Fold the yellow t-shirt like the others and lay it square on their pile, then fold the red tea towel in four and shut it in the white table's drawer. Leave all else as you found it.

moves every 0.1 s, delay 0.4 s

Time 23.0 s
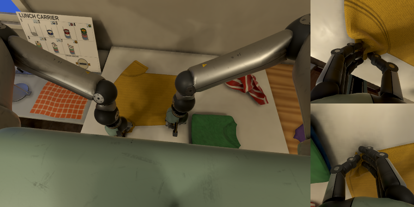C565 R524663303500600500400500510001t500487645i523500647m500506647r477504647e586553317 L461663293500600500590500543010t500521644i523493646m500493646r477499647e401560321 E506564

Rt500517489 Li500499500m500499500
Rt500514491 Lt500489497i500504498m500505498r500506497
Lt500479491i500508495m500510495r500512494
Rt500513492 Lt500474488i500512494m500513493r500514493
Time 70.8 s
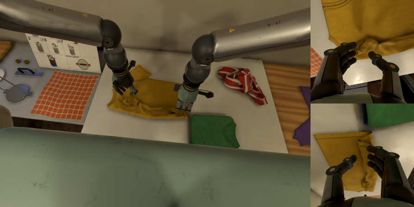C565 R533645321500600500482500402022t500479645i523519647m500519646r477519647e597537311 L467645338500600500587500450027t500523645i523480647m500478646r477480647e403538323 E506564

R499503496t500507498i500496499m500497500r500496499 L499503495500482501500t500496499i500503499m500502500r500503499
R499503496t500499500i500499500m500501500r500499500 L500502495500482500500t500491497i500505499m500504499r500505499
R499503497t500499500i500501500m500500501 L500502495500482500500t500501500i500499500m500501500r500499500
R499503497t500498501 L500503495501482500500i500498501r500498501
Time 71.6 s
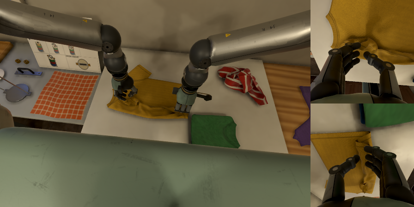C565 R532647319500600500483500401013t500485644i523513646m500515646r477514646e596539312 L466647334500600499600500497008t500512643i523488646m500486646r477488646e402541322 E506564

R498503497 L500503495500482501500
R499503496500499500500 L500502495500482500500
R499503496 L500502495500482500500
R498503496 L499503494500482500500e501501500
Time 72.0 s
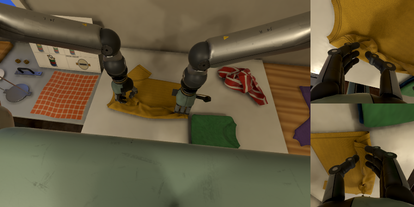C565 R532649318501600500484500401013t500484645i523514646m500514647r477514646e595540312 L466649333500600500597500525013t500516645i523485647m500485647r477486647e401544322 E506564

R499503497 L499503494500483500500e501501500
R499503497 L500503495501483500500e499505500
R499503497500499501500 L500503495500482500500
R499503496 L500502495500482500500
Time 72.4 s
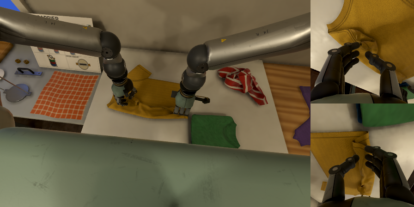C565 R531651317501600500485500401013t500484645i523514646m500514646r477514646e594541313 L466650331500600500587500550013t500516645i523485647m500485647r477485646e401546322 E506564

R500502496 L499502495500482500500
R499502496 L499503495500482500500
R499503497 L500503495500483501500
R499503497500499500500 L500502496500486501500
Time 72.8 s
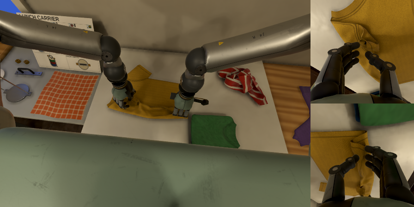C565 R530652316500600500486500401013t500484645i523514646m500514646r477514646e594542313 L465652329500600500570500572013t500516645i523485647m500485647r477485646e400548321 E506564

R500502497 L500502496500488500500
R500501498 L500502496500489500500
R499501498 L500501497501490500500
L500500497501493500500
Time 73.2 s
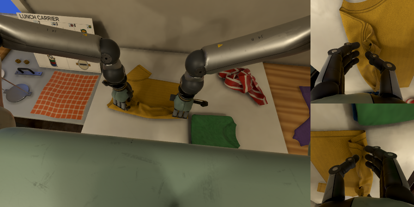C565 R530654315500600500486500401013t500484645i523514646m500514646r477514646e594544314 L465654327500600500548500588013t500516645i523485647m500485647r477485646e399550321 E506564

R500500498 L500500497500495500500
L500500498500497500500
L500500499500498500500
R500500499
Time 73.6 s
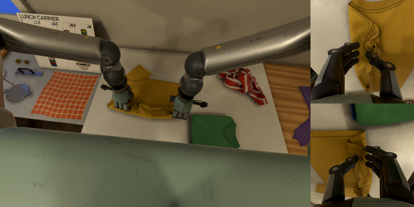C565 R530655315500600500487500401013t500484645i523514646m500514646r477514646e593544314 L465655326500600500532500595013t500516645i523485647m500485647r477485646e399552321 E506564

hold
hold
hold
R501503499 L500503499
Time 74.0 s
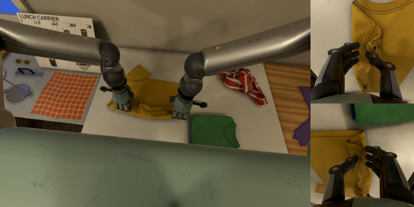C565 R529655314500600500487500401013t500484645i523514646m500514646r477514646e593545314 L465655326500600500527500596013t500516645i523485647m500485647r477485646e398552320 E506564

R501507499 L500506498
R500510500 L500510498
R500512500 L501512499
R500512500 L501512498
R500512500501500500500 L500512497
